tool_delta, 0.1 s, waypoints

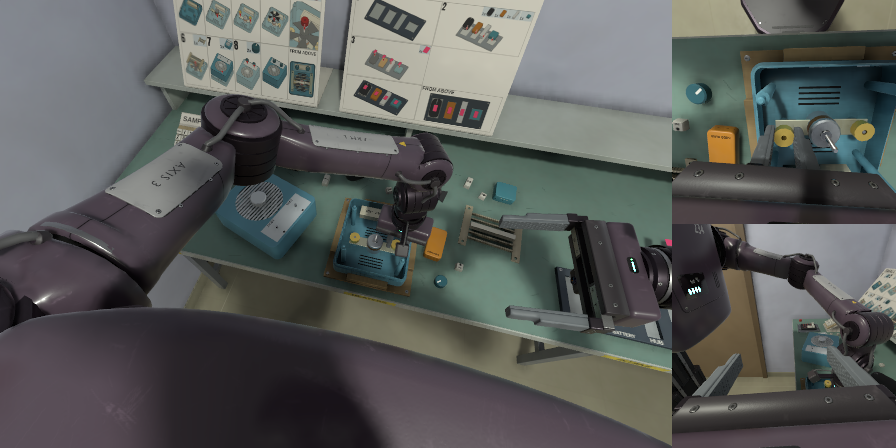R 221 341 140, -96 21 19, 19 -5 98, 110. L 146 647 317, 0 100 0, -94 0 35, 23. Base. Camera 704, 0 86 50, 100 0 0

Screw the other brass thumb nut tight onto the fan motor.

R500500500500500500500 L500500502499500502492 B500500500
